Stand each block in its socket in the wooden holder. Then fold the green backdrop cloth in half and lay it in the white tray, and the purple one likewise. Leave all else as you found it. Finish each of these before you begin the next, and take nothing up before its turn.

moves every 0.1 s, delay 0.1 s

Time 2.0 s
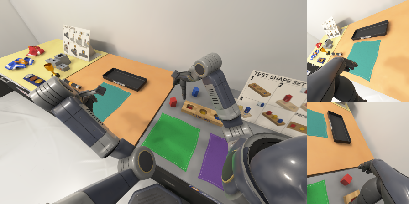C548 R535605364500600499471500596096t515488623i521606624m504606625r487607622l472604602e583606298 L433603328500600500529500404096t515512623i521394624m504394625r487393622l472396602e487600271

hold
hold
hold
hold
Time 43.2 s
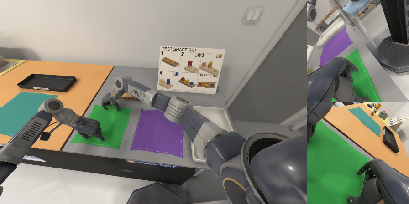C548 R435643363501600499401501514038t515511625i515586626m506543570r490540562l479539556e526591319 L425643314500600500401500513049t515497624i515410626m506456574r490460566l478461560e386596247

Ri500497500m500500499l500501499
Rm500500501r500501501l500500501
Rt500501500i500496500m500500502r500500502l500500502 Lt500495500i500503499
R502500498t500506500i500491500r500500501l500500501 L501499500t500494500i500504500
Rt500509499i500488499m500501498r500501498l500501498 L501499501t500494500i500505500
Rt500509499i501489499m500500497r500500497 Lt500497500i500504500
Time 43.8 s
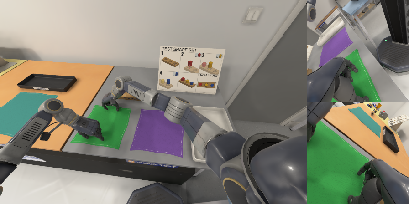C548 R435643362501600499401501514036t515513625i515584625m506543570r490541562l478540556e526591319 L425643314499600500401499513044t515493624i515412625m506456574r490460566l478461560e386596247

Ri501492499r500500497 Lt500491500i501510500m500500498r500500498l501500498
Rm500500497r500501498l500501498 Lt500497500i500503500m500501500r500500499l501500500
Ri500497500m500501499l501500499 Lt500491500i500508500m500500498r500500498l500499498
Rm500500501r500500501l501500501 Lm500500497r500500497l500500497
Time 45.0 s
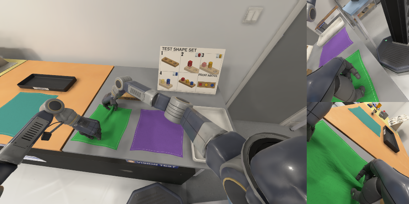C548 R436644362501600499401501514006t516532622i516563623m506544568r490541561l478540556e526591319 L425644314499600500401499513004t516467622i517439623m506456568r490459560l478459555e386596247

Rt500508499i500493499m500500497r500501497l500501498 Lt499509504i498491504m500500508r500501507l501502506
Rt500507499i500494499m500500497 Lt499509505i498492505
Rt500508498i501492498m500501498r500501498l500500498 Lt499506504i499494504
Rt501510497i502490497m500501498l500500498 Lt500498501i500501501
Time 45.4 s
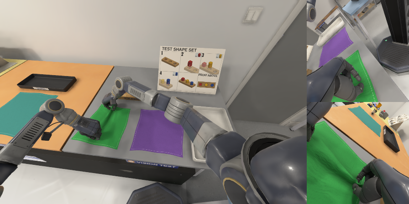C548 R436644362501600499401501514000t517540621i517555622m506544565r490541558l478542553e526591319 L426644314499600500401499513002t516465623i516440624m506457572r490460564l479461558e386596247

Rt501511496i502489496r500501499 Lt500494500i500504500
Rt500512496i501488496r500501499 Lt499494500i500505500
L501499499t499495500
Rt501513495i502487495 Lt500495500i501506500
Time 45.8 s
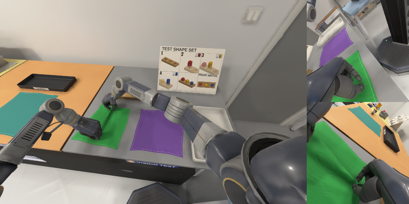C548 R436644362501600499401501514000t517541621i517554623m506545563r490542556l478542551e526591319 L426643314499600500401499513000t515462624i516442626m506456574r490460566l479461560e386596247

Rt501514495 Lt500495500i501506499
Ri502487495 Lt500500501i500501500
L501497500t500513500i498485500
Ri502486494 L501494500t500521499i498480499
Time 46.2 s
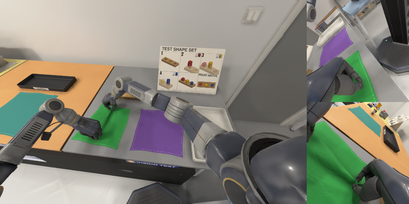C548 R436644362501600499401501514000t517541622i517554623m506545562r490543556l478542551e526591319 L426643314499600500401499513000t515459625i516446626m506456574r490460566l479461560e386596247

Rt501515494i503485494 Lt500528499i499475499
L501497499t500527499i500475499
L501498500
hold
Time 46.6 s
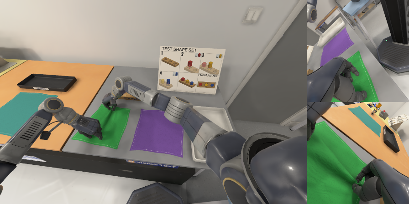C548 R436644362501600499401501514000t517540622i518554624m506545563r490543556l478542551e526591319 L426642314499600500401499513033t515486625i515420625m506456575r490460566l479461560e386595247

Rt500516494 L501499500
hold
L501499500
Ri501484493 L501498500
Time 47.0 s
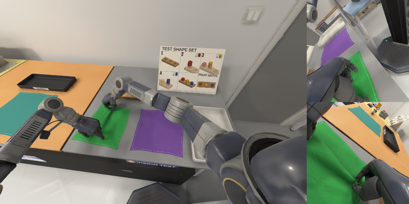C548 R436644362501600499401501514000t517541623i518554624m506545563r490543556l478542551e526591319 L425641314499600500401499513047t515495624i515411625m506456575r490460566l479461560e386595248

Rt500516493
L501499500
L501499500
hold
L501498500
hold
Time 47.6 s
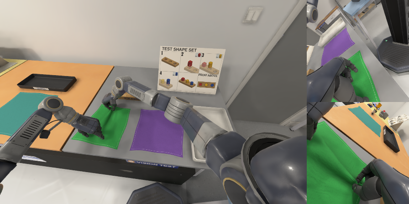C548 R436644362501600499401501514000t516541623i517554624m506545563r490543556l478542551e526591319 L425641315499600500401499513047t515495624i515411625m506456575r490460566l479461560e386595248

L501499500
L501499500
L500498501
hold
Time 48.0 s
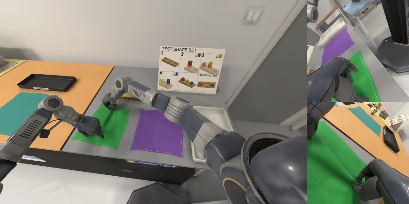C548 R436644362501600499401501514000t516541623i517554624m506545563r490543556l478542551e526591319 L425641315499600500401499513047t515495624i515411625m506456575r490460566l479461560e386595248

hold
hold
L501504499
L501508499
L501507499
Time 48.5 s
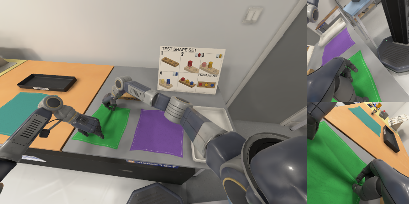C548 R436644362501600499401501514000t516541623i517554624m506545563r490543556l478542551e526591319 L425641315499600500401499513047t515495624i515411625m506456575r490460566l479461560e386595248

L501504499
L501502500
hold
hold
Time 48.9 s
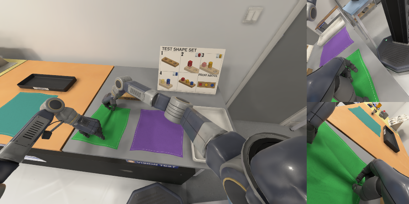C548 R436644362501600499401501514000t516541623i517554624m506545563r490543556l478542551e526591319 L425644315499600500401499513047t515495624i515411625m506456575r490460566l479461560e386596248

Lt500495500i500505500
L501500500t500494500i500506500
hold
L501500500t500495500i500507500
Lt500495500
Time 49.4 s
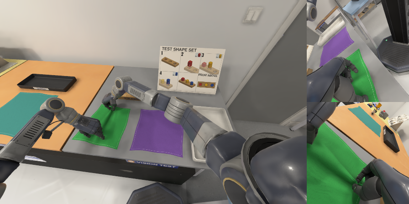C548 R436644362501600499401501514000t516541623i517554624m506545563r490543556l478542551e526591319 L425644316499600500401499513041t515491624i515413625m506456575r490460566l479461560e386596249

Li500506500
Li500506500
Lt500497500
Lt500496500i500506500
hold
Lt500496500
Li500505500
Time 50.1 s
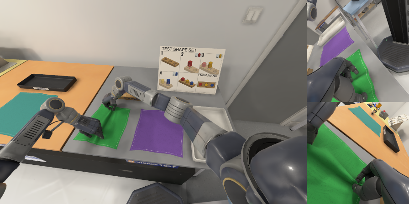C548 R436644362501600499401501514000t516541623i517554624m506545563r490543556l478542551e526591319 L425644316499600500401499513033t515485624i515419625m506456575r490460566l479461560e386596249

Lt500496500i500501500
hold
Lt500496500
Lt500496500
hold
Lt500496500i500501500
Lt500496500
Lt500495500
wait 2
L502500499t500494499
L502499499
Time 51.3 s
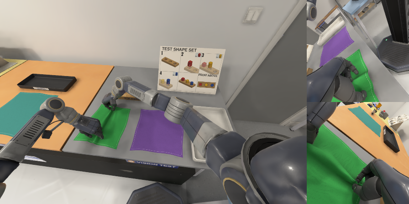C548 R436644362501600499401501514000t516541623i517554624m506545563r490543556l478542551e526591319 L425643316499600500401499513028t515480625i515418625m506456575r490460566l479461560e386596249

hold
Lt500497500
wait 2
Lt500497500
hold
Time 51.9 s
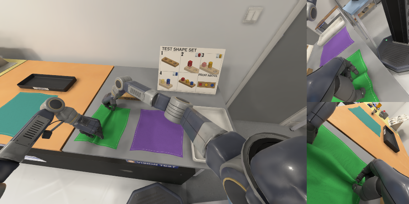C548 R436644362501600499401501514000t516541623i517554624m506545563r490543556l478542551e526591319 L425643316499600500401499513021t515474624i515419625m506456575r490460566l479461560e386596249

Lt500497500
Lt500497500
hold
Lt500497500
hold
Lt500498500
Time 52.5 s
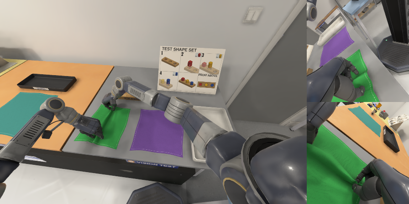C548 R436644362501600499401501514000t516541623i517554624m506545563r490543556l478542551e526591319 L425643316499600500401499513016t515469624i515419625m506456575r490460566l479461560e386596249

Lt500498500
Lt500498500
Lt500498500
L501499500t500498500
hold
Lt499498500
L501499499t499498500
Lt500499499i500504500
Lt501492497i501512499m500500498r500500498l500499498
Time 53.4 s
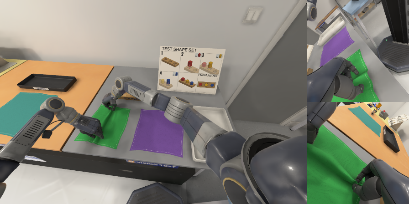C548 R436644362501600499401501514000t516541623i517554624m506545563r490543556l478542551e526591319 L425643316499600500401499513011t515464624i515419625m506456575r490460566l479461560e386596249

Lt500498500i500505500m500500499r499500500l500499500
Lt500501501i500504500l500500501
Lt500503502i500503501m500500501r500500501l500500501
Lt500500501
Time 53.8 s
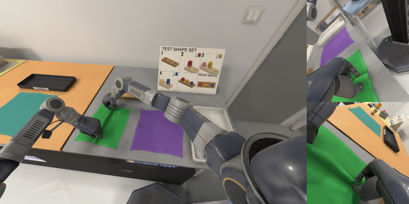C548 R436644362501600499401501514000t516541623i517554624m506545563r490543556l478542551e526591319 L425643316499600500401499513005t515461623i515426625m506456573r490460566l479461559e386596249

Lt500498500i500504500
Lt500496500i500506500
Lt500496500i500506500
Li500505500
